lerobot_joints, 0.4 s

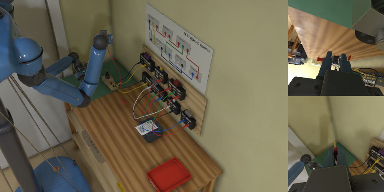R joints -14 30 125 39 -96 -17, 557 47 529, 49 77 -42, 84 -53 0, 10. L joints 16 1 93 45 -96 90, 463 164 114, 15 -69 -70, 98 22 0, 22. Torso joints 784. Base. Camera -57 -1310 1437, 40 62 -68, 84 -54 0
{"right_j1.pos": -14.0, "right_j2.pos": 29.8, "right_j3.pos": 125.3, "right_j4.pos": 39.0, "right_j5.pos": -96.0, "right_j6.pos": -17.1, "right_grip.pos": 11, "left_j1.pos": 16.4, "left_j2.pos": 1.2, "left_j3.pos": 92.8, "left_j4.pos": 45.4, "left_j5.pos": -95.6, "left_j6.pos": 90.0, "left_grip.pos": 24, "t1.pos": 784.1, "forward.pos": 0.0, "left.pos": 0.0, "turn_left.pos": 0.0}

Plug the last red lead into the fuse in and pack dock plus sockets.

{"right_j1.pos": -13.7, "right_j2.pos": 26.7, "right_j3.pos": 124.4, "right_j4.pos": 38.9, "right_j5.pos": -93.0, "right_j6.pos": -19.6, "right_grip.pos": 0, "left_j1.pos": 15.8, "left_j2.pos": 4.9, "left_j3.pos": 81.0, "left_j4.pos": 59.5, "left_j5.pos": -88.7, "left_j6.pos": 85.7, "left_grip.pos": 24, "t1.pos": 784.2, "forward.pos": 0.0, "left.pos": 0.0, "turn_left.pos": 0.0}
